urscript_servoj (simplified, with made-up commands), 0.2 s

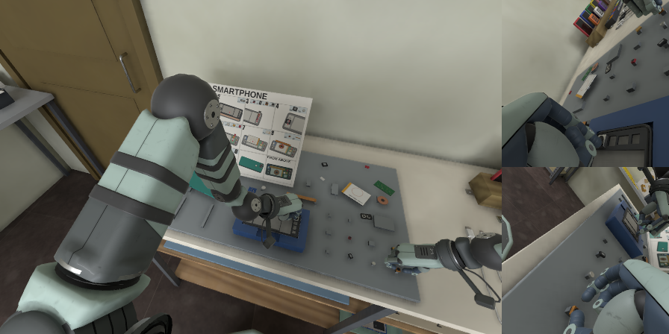R joints 113 51 33 94 21 -39 -130, 448 -258 27, 1 1 -100, -4 100 1, 6, tips 15 26 91, 15 53 92, 6 37 62, -9 34 55. L joints 120 0 5 117 -37 36 -53, 481 34 58, 23 -21 -95, -70 65 -31, 0, tips 18 -37 67, 15 -40 104, 5 -36 62, -8 -33 56. Torso joints 761. Base. Head 22 48. Camera 121 28 643, 62 25 -74, 37 -93 0
right: servoj([1.9676, 0.8888, 0.5704, 1.6366, 0.3694, -0.6823, -2.2659])
right: rq_move(237)
right: set_thumb([0.015, 0.026, 0.091])
right: set_index([0.015, 0.053, 0.092])
right: set_middle([0.006, 0.037, 0.062])
right: set_ring([-0.009, 0.034, 0.055])
left: servoj([2.0987, 0.0031, 0.0901, 2.0385, -0.6441, 0.6247, -0.9316])
left: rq_move(255)
left: set_thumb([0.018, -0.037, 0.067])
left: set_index([0.015, -0.040, 0.104])
left: set_middle([0.005, -0.036, 0.062])
left: set_ring([-0.008, -0.033, 0.056])
set_torso([0.761])
set_base([0.000, 0.000, 0.0000])
set_head([0.3803, 0.8348])

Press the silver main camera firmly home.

right: servoj([1.9791, 0.8944, 0.5681, 1.6473, 0.3746, -0.6798, -2.2655])
right: rq_move(238)
right: set_middle([0.005, 0.037, 0.062])
left: servoj([2.1013, 0.0041, 0.0937, 2.0445, -0.6434, 0.6318, -0.9360])
left: set_thumb([0.018, -0.037, 0.068])
set_torso([0.760])
set_base([0.000, 0.000, 0.0001])
